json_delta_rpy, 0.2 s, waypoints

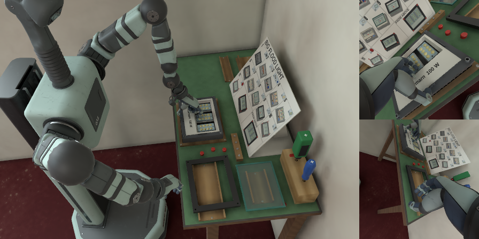R 377 -200 893, 0 0 -100, 62 79 0, 25, tips 13 21 104, 18 58 105, 4 58 106, -10 59 103. L 414 190 827, -18 -22 -96, -96 -17 22, 39, tips 12 -5 95, 13 -76 97, 5 -37 62, -8 -34 55. Base. Camera 536 -674 1869, -12 63 -77, 99 9 -8

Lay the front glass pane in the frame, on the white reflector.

{"right": {"position": {"x": -0.4, "y": -0.2, "z": 0.1}, "rotation": {"roll": 0.2, "pitch": 0.0, "yaw": 0.5}, "thumb": {"thumb_x": 0.2, "thumb_y": 0.4, "thumb_z": 0.0}, "index": {"index_x": -0.1, "index_y": -1.6, "index_z": 0.0}, "middle": {"middle_x": 0.0, "middle_y": 0.1, "middle_z": 0.0}, "ring": {"ring_x": 0.0, "ring_y": 0.1, "ring_z": 0.0}}, "left": {"position": {"x": 0.2, "y": 0.2, "z": 12.5}, "rotation": {"roll": 0.3, "pitch": 0.3, "yaw": 0.0}, "thumb": {"thumb_x": -0.2, "thumb_y": 0.0, "thumb_z": -0.1}, "index": {"index_x": 0.0, "index_y": 1.4, "index_z": -1.0}, "middle": {"middle_x": 0.0, "middle_y": 0.0, "middle_z": 0.1}, "ring": {"ring_x": 0.0, "ring_y": 0.0, "ring_z": 0.1}}, "base": {"forward": 0.6, "left": 0.5, "turn_left": 0.0}}
